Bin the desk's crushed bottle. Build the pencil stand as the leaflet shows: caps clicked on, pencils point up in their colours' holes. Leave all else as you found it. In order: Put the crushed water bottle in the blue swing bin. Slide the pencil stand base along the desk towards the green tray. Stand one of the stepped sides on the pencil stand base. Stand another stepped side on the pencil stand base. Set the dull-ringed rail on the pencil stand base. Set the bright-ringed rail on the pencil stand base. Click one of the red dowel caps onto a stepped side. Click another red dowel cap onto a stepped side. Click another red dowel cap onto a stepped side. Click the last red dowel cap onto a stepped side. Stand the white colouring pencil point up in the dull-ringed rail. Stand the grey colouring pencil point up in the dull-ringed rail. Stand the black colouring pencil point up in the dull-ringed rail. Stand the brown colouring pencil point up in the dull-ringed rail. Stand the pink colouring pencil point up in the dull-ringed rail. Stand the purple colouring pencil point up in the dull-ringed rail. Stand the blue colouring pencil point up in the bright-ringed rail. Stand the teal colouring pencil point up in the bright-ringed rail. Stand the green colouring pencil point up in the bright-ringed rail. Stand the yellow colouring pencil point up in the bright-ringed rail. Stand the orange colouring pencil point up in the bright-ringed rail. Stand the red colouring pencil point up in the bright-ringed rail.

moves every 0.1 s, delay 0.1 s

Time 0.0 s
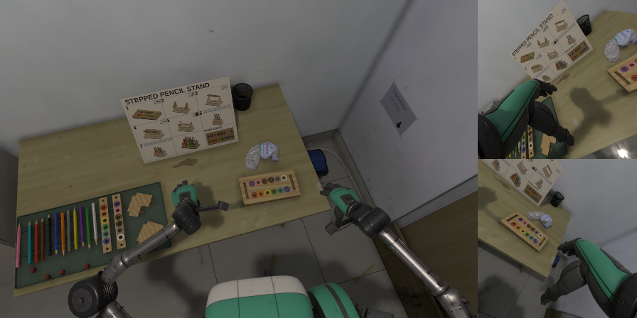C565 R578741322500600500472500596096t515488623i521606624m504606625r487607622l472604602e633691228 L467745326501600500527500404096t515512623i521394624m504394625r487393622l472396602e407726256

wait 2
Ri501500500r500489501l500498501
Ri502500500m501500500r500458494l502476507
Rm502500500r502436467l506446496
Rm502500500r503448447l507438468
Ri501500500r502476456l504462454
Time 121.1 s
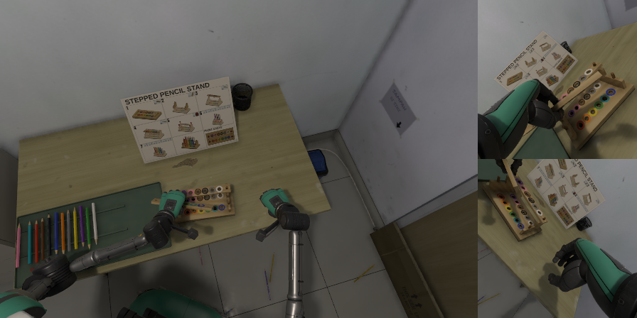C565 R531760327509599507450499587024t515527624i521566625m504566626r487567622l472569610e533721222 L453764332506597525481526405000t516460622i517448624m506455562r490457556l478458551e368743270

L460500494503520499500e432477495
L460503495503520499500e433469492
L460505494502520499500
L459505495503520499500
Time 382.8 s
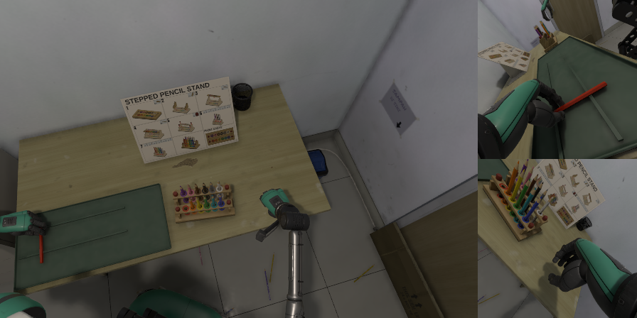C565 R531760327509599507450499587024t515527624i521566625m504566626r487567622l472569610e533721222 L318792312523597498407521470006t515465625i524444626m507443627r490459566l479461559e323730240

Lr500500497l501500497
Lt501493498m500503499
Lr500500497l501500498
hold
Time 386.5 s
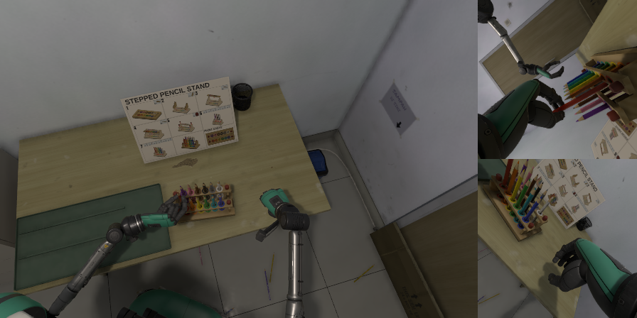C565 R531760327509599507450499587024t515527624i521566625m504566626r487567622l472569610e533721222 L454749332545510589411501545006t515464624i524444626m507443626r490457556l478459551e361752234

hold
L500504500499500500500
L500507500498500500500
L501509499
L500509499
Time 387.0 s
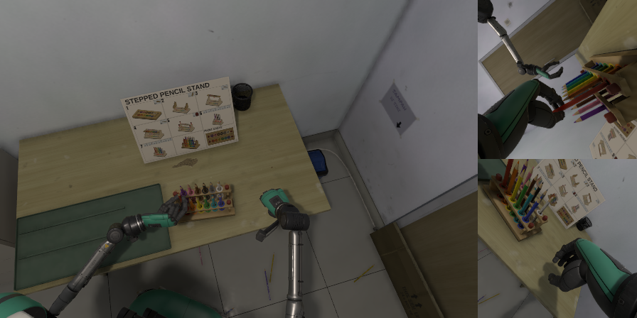C565 R531760327509599507450499587024t515527624i521566625m504566626r487567622l472569610e533721222 L454751332545511588411501545006t515464624i524444626m507443626r490457556l478459551e361752234

L500506500
L500503500
hold
hold
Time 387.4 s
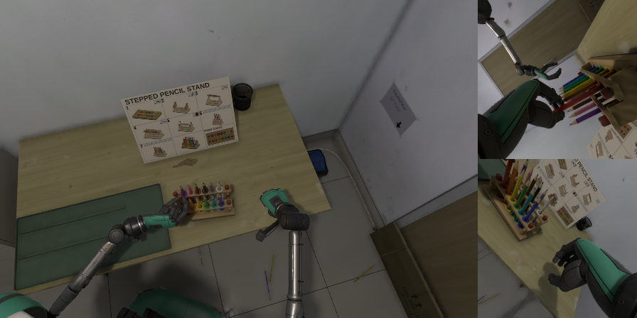C565 R531760327509599507450499587024t515527624i521566625m504566626r487567622l472569610e533721222 L454753332545511588411501545006t515464624i524444626m507443626r490457556l478459551e361752234

hold
hold
L499511500
L499522499
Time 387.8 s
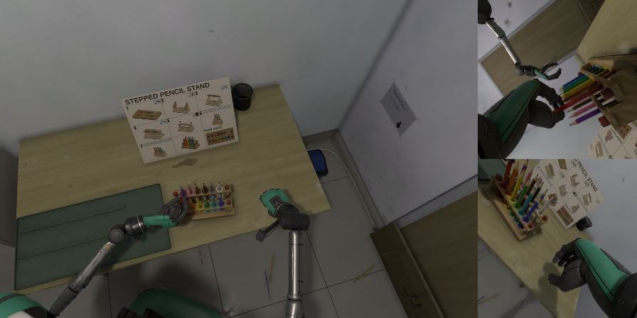C565 R531760327509599507450499587024t515527624i521566625m504566626r487567622l472569610e533721222 L454753332545511588411502545006t515464624i524444626m507443626r490457556l478459551e361752234

L499524499
L500519500
L500514500
L500510500e496499503
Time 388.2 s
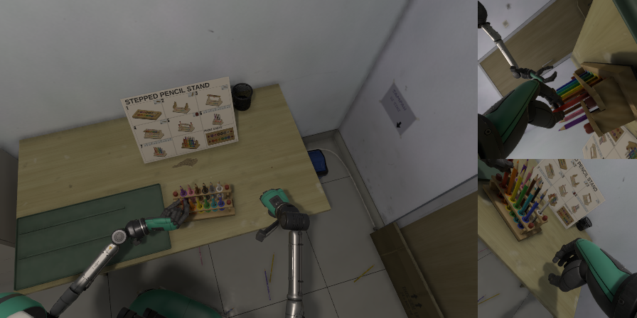C565 R531760327509599507450499587024t515527624i521566625m504566626r487567622l472569610e533721222 L454762332545512588411502545006t515464624i524444626m507443626r490457556l478459551e361752233

L499506500e492498506
L499503500e492498506
Le496499503
hold
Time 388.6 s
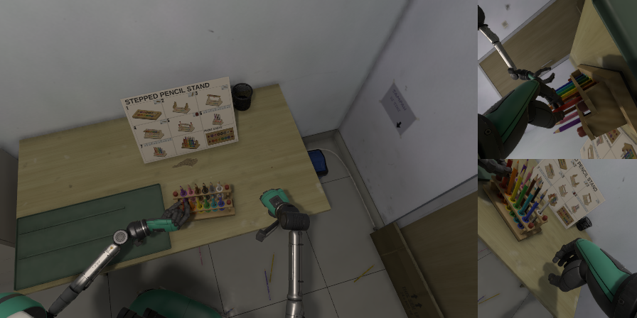C565 R531760327509599507450499587024t515527624i521566625m504566626r487567622l472569610e533721222 L454765332545512589411501545006t515464624i524443626m507443626r490457556l478459551e359752235

hold
hold
R516485496t500497500i500503500m500503500r500503500l501503500 Lt500493498i500503499m499503499
R530471493t500492500i500508500m500508500r500508500l501508500 Lt500498500i500501500m500501500
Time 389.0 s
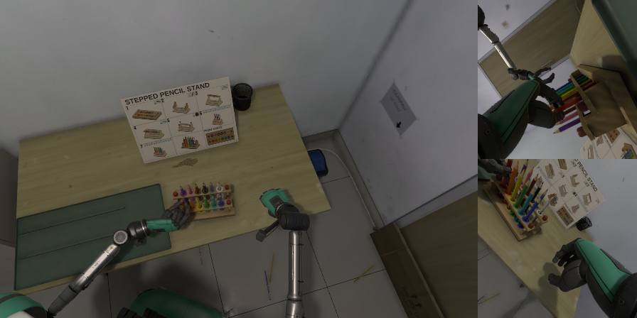C565 R533758326509599506450499586025t515527624i521567625m504567626r487567622l472569610e534720221 L454765332545512588411502545006t515464624i524443626m507443626r490457556l478459551e359752235

R531470493t500486500i500513500m500514500r500513500l501513500 L500500499t500501500i500499500m500499500
R522479495i500511500r500511500 L499500497t500501500m500499500
R514487497l500506499 L496495491t500502500i500498500m500498500
R508492498 L492486484t500502500i500497500m500497500
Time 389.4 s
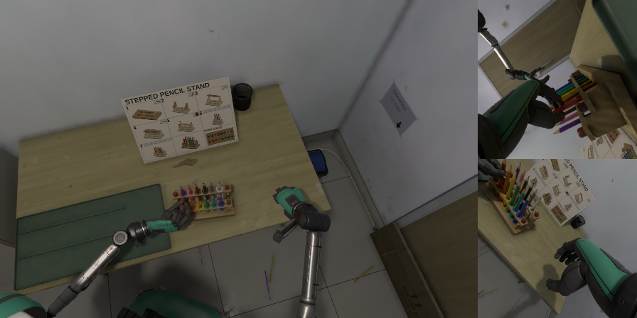C565 R544748324509599507450499586051t515514624i521580625m504580626r487580622l473582609e537716221 L453764330545512589411502545009t515466625i524442626m507441626r490457556l478459551e358752233

R503496499 L490473480t500503500i500496500m500496500
L487462478t500501500i500498500m500499500r500502503l501502502
L476462473t500505500i500494500m500494500r500502506l501502505
L465469468500501499500t500510500i500490500m500490500r500502506l500501504
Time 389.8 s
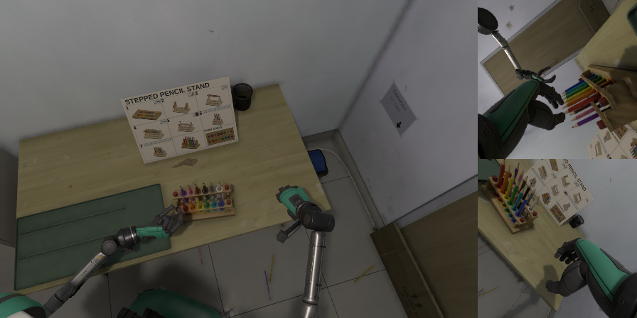C565 R545747324509599507450499586052t515513624i521580625m504581626r487580622l473582609e537715221 L446751321545512589411501545016t515468625i524438626m507438626r490459559l478460553e348748226

L466478471t500515499i500485499m500485499r500500503l500501503
L475485479t500515499i500485499m500486499r500500502l500500502
L485492488t500510500i500490500r500500502
R501500500 L491496493l501500502
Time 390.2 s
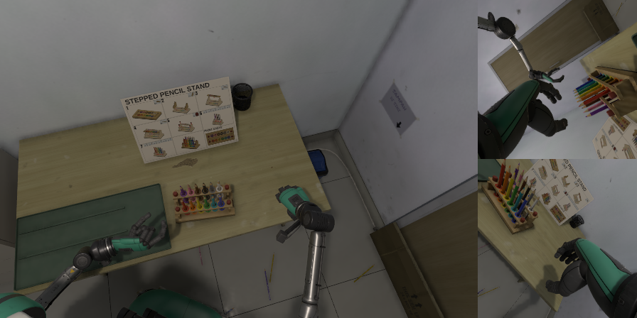C565 R544747323509599507450499586052t515513624i521580625m504581626r487580622l473582609e537715221 L435745311546512588411502546046t515483624i524422625m507423625r490460562l478461556e338742218

L496498497r500500502
L498499498r500500502l501500502
Lr500500502
hold
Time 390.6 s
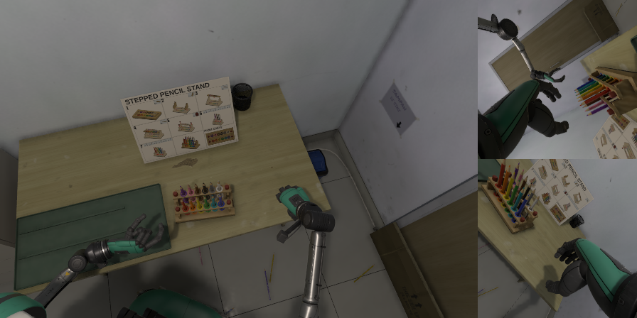C565 R545747323509599507450499586052t515513624i521580625m504581626r487580622l473582609e537715221 L434744310546511588411502546052t514487625i524420626m507420625r490460565l479461559e336740216

Ll500500501
hold
hold
hold
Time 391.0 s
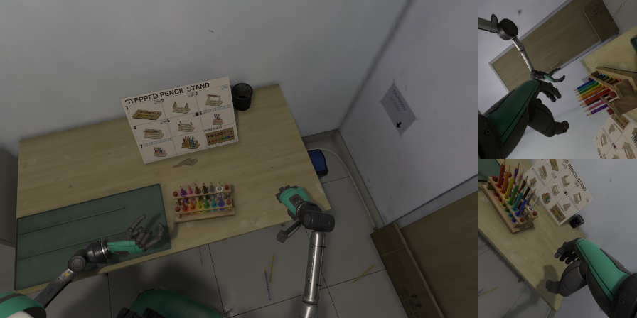C565 R545747323509599507450499586052t515513624i521580625m504581626r487580622l473582609e537715221 L434744310546511588411502546052t515487625i524420626m507420625r490460566l478461560e336740216

hold
hold
hold
hold
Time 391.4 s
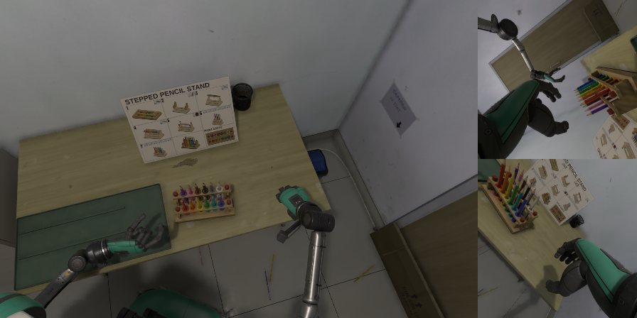C565 R545747323509599507450499586052t515513624i521580625m504581626r487580622l473582609e537715221 L434744310546511588411502546052t515487625i524420626m507420625r490460566l478461560e336740216

done
